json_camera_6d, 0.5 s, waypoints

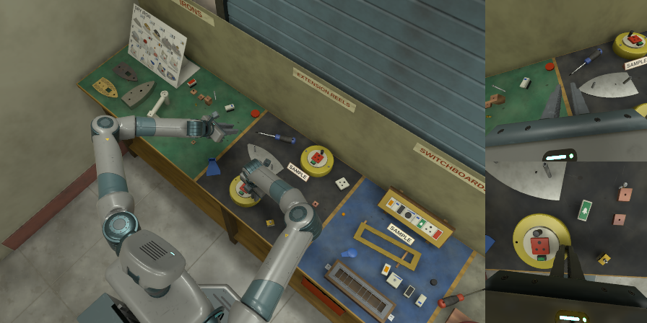R 55 156 1739, 5 48 88, 68 63 -38, 8. L -43 -148 1823, 60 -6 80, 61 68 -41, 24. Camera 1657, -6 -48 -88
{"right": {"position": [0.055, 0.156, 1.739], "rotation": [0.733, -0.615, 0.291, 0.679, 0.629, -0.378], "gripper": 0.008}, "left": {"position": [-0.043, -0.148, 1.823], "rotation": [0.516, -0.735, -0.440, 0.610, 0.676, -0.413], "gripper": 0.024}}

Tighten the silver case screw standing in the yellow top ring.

{"right": {"position": [0.056, 0.157, 1.739], "rotation": [0.461, -0.790, 0.405, 0.886, 0.385, -0.258], "gripper": 0.023}, "left": {"position": [-0.043, -0.148, 1.823], "rotation": [0.517, -0.735, -0.440, 0.610, 0.676, -0.413], "gripper": 0.024}}
